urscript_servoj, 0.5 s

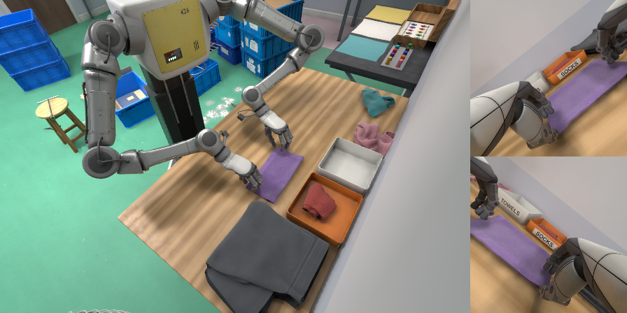R joints 35 42 -72 113 -5 -59 74, 583 -76 835, 24 8 -97, 91 33 25, 30, tips 15 28 134, 25 74 135, 7 74 135, -11 74 131. L joints 54 45 -103 123 -4 -90 119, 529 130 837, 24 3 -97, -96 -13 -25, 30, tips 15 -28 134, 25 -74 135, 7 -74 135, -11 -74 132. Torso joints 773. Base. Camera 955 -396 1601, -51 36 -78, 64 76 -7
servoj([0.6061, 0.7244, -1.2571, 1.9690, -0.0801, -1.0333, 1.2899]) # right
rq_move(181) # right
set_thumb([0.015, 0.028, 0.134]) # right
set_index([0.025, 0.074, 0.135]) # right
set_middle([0.007, 0.074, 0.135]) # right
set_ring([-0.011, 0.074, 0.131]) # right
servoj([0.9416, 0.7933, -1.7951, 2.1470, -0.0722, -1.5720, 2.0816]) # left
rq_move(181) # left
set_thumb([0.015, -0.028, 0.134]) # left
set_index([0.025, -0.074, 0.135]) # left
set_middle([0.007, -0.074, 0.135]) # left
set_ring([-0.011, -0.074, 0.132]) # left
set_torso([0.773])
set_base([0.000, 0.000, 0.0000])

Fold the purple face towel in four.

servoj([0.6291, 0.7649, -1.2404, 2.0885, -0.0315, -1.1205, 1.2734]) # right
rq_move(156) # right
set_thumb([0.014, 0.022, 0.134]) # right
set_index([0.025, 0.079, 0.135]) # right
set_middle([0.007, 0.079, 0.135]) # right
set_ring([-0.011, 0.079, 0.131]) # right
servoj([0.9796, 0.8148, -1.7815, 2.2586, -0.0302, -1.6541, 2.0680]) # left
rq_move(160) # left
set_thumb([0.014, -0.023, 0.134]) # left
set_index([0.025, -0.078, 0.135]) # left
set_middle([0.007, -0.078, 0.135]) # left
set_ring([-0.011, -0.080, 0.132]) # left
set_torso([0.772])
set_base([0.000, 0.000, -0.0001])
